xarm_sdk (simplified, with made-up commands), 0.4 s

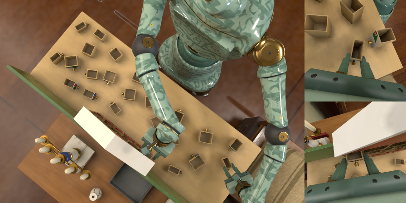R 650 128 263, 56 0 -83, 0 -100 0, 48. L 496 473 44, -28 -49 -83, -87 49 1, 29. Base. Camera 569 84 1335, -8 -6 -100, -62 79 0
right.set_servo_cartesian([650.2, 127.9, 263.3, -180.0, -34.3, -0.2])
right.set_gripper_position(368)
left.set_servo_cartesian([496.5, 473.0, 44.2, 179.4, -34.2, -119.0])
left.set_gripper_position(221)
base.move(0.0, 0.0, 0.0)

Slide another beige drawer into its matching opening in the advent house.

right.set_servo_cartesian([629.3, 127.2, 263.0, -180.0, -34.3, -0.3])
left.set_servo_cartesian([496.5, 473.6, 75.8, 179.5, -34.1, -119.0])
left.set_gripper_position(144)
base.move(-0.1, 0.0, 0.0)
